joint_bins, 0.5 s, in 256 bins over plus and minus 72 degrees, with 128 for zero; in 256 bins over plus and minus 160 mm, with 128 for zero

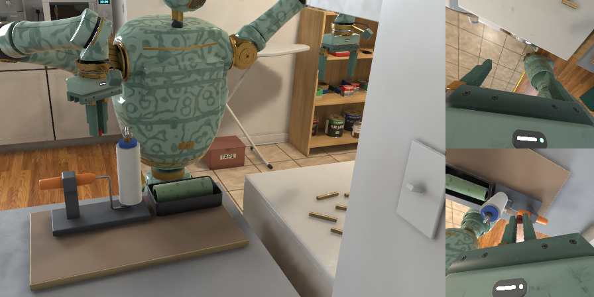R joints 139 61 -114 96 -114 124 -36, 476 -373 271, 0 -1 -100, 44 -90 1, 14. L joints 3 131 14 106 162 -101 53, 411 389 305, 0 0 -100, 0 -100 0, 110. Torso joints 282. Base. Camera 1393 -608 635, -78 48 -40, 51 86 4

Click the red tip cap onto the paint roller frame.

127 123 140 145 134 131 165 1 128 128 128 128 128 128 128 255 128 128 128 128
